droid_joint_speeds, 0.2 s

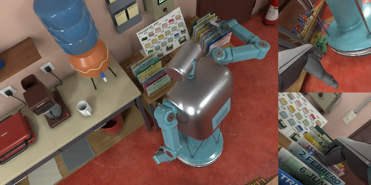R joints 120 131 -113 113 76 -32 -1, 342 -610 897, 30 -8 -95, 92 -24 31, 0, tips 17 44 122, 21 59 126, 4 59 126. L joints -16 14 9 52 82 -40 -128, 104 322 407, -8 12 -99, -57 81 14, 96, tips 15 12 123, 21 -106 124, 4 -106 125. Torso joints 242. Base. Camera -299 568 2327, 43 -25 -87, -72 -67 -17

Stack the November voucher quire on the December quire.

[-0.06, 0.04, 0.13, 0.07, 0.04, -0.08, 0.01, 1.00, 0.000, 0.000, 0.000, 0.000, 0.000, 0.000, 0.000, 0.000, 0.000, 0.00, 0.00, 0.00, -0.01, 0.00, 0.00, -0.01, 0.00, 0.000, 0.000, 0.000, 0.000, 0.000, 0.000, 0.000, 0.000, 0.000, 0.000, 0.000, 0.000, 0.00]
